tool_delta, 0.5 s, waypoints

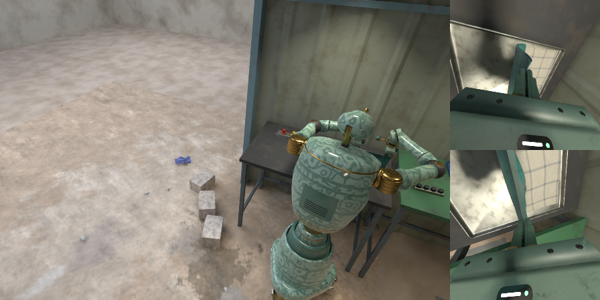R 1086 1064 1389, 14 95 28, 39 -31 87, 2. L 912 1064 1474, 15 95 28, 40 -32 86, 2. Base. Camera 1206, 1 60 80, 100 -2 0

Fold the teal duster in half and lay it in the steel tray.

R502406545496499500498 L505404545495502500498 B500500500
